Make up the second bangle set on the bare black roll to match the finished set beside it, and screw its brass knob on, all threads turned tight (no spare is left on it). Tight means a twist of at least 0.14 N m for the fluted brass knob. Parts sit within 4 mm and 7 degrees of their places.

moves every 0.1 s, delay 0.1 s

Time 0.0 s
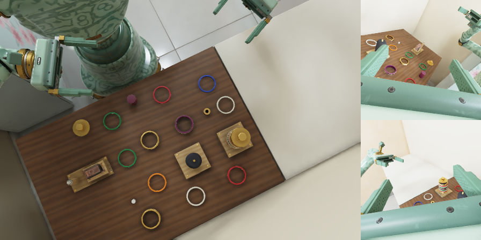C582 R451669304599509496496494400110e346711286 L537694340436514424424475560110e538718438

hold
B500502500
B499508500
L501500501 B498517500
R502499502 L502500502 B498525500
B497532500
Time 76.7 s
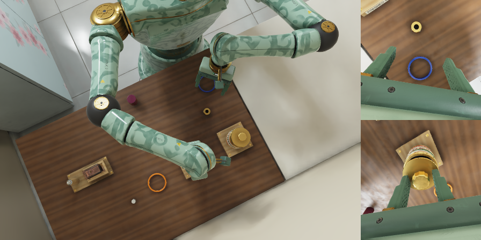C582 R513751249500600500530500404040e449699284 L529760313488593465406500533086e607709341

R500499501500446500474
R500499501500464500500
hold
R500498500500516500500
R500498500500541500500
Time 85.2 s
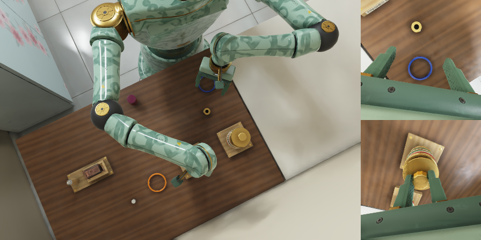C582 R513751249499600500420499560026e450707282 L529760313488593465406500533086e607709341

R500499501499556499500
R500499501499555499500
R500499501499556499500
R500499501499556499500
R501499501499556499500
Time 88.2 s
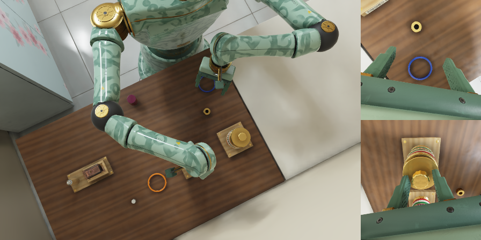C582 R513751250500600500430500572040e450709282 L529760314488593465406500533086e607709341

R500499500500448500500
R500499500500448501500
R500499501500448501500
R500500501500448500500
R500499501500448500500
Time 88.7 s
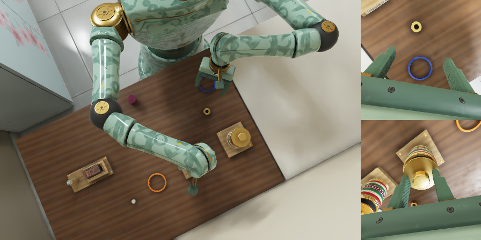C582 R513751250500600501402500482040e450704283 L529760313488593465406500533086e607709341

R499499501500448500500
R500499501500448500500
R500499500500448500500
R499499500500448500500
R499499500499448500500
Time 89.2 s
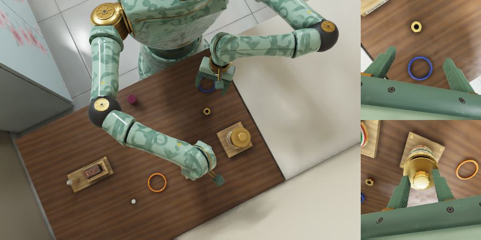C582 R513751250500600501460501408040e450701283 L529760313488593465406500533086e607709341

R500499501499447500500
R500499501500448501500e502499500
R500499500500448501500
R500500500500454500474
R500500501500474500500
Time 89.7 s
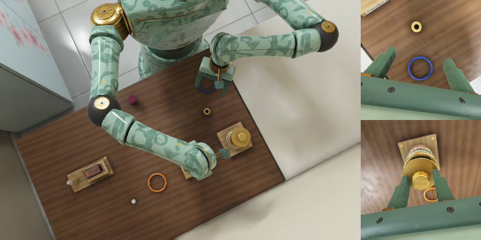C582 R513751249500600500553500415040e450700284 L529760313488593465406500533086e607709341

R499500501500499500500
R500500501500525500500
R500500501500544500500
R500500501500552499500
R500500501500552499500
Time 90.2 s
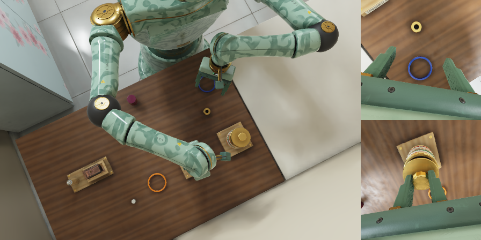C582 R513751250500600500525500403026e450700284 L529760313488593465406500533086e607709341

R499500501500552499500
R499500501500552500500
R500500501500552500500
R500500501500552499500
R500500501500553499500
